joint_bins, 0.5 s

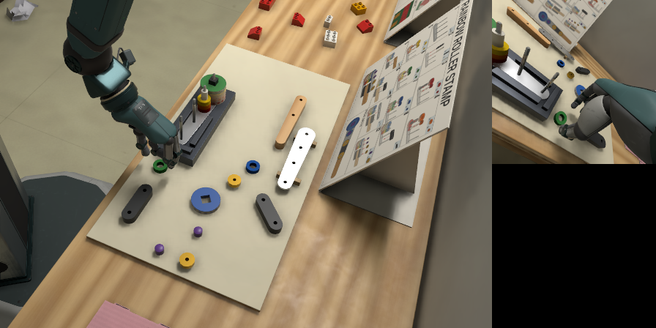R joints 41 81 123 -60 0, 330 -216 49, 0 0 -100, 75 -66 0, 26, tips 15 18 124, 15 75 126, 7 43 74. Torso joints 858. Base. Camera 289 -805 763, 22 59 -78, 97 -24 10

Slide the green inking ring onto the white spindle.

125 142 114 128 129 36 128 134 128 128 119 128 128 128 128 128 128 128 128
